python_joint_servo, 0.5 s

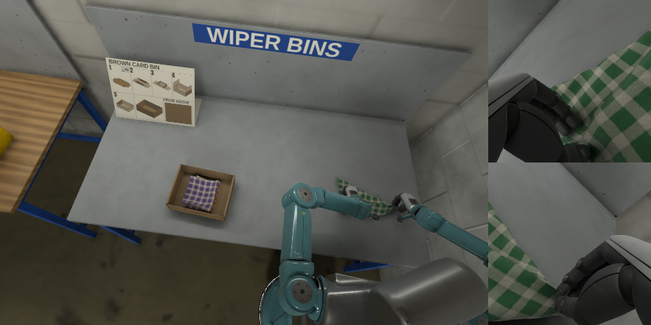R joints 81 55 -92 114 36 -64 74, 525 -233 870, 3 1 -100, 100 -1 3, 0, tips 15 42 122, 20 56 125, 5 57 124. L joints 90 8 -108 91 41 -72 98, 523 -20 834, 0 0 -100, -100 1 0, 22, tips 15 -28 124, 21 -65 125, 4 -66 125. Torso joints 282. Base. Camera 46 424 1978, 44 5 -90, 19 -98 5
right.servo_j([1.415, 0.966, -1.610, 1.998, 0.634, -1.113, 1.297])
right.gripper.move(0.000)
right.move_thumb(0.015, 0.042, 0.122)
right.move_index(0.020, 0.056, 0.125)
right.move_middle(0.005, 0.057, 0.124)
left.servo_j([1.563, 0.141, -1.889, 1.582, 0.717, -1.252, 1.714])
left.gripper.move(0.022)
left.move_thumb(0.015, -0.028, 0.124)
left.move_index(0.021, -0.065, 0.125)
left.move_middle(0.004, -0.066, 0.125)
torso.move(0.282)
base.move(0.000, 0.000, 0.000)

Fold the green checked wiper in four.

right.servo_j([1.416, 0.965, -1.610, 1.997, 0.635, -1.113, 1.296])
right.move_thumb(0.017, 0.056, 0.116)
right.move_index(0.020, 0.045, 0.121)
right.move_middle(0.004, 0.053, 0.122)
left.servo_j([1.557, 0.140, -1.893, 1.577, 0.716, -1.249, 1.713])
left.gripper.move(0.000)
left.move_thumb(0.016, -0.049, 0.118)
left.move_index(0.021, -0.053, 0.122)
left.move_middle(0.004, -0.059, 0.123)
